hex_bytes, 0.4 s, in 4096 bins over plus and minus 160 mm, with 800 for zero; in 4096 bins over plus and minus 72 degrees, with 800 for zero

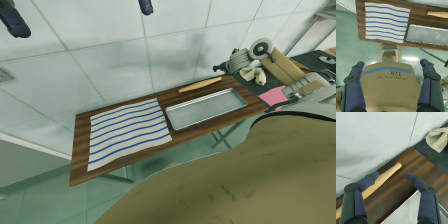R 333 434 599, 14 73 67, 95 10 -30, 60, tips 0 -38 146, 0 38 146. L -96 42 179, 0 100 0, 86 0 51, 126, tips 0 75 146, 0 -74 147. Base. Camera 553, 0 82 57, 100 0 0

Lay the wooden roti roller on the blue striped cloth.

68061C8207FC583A6386D8008008008008008007FC8037FE800800800000800800800800800800800800800
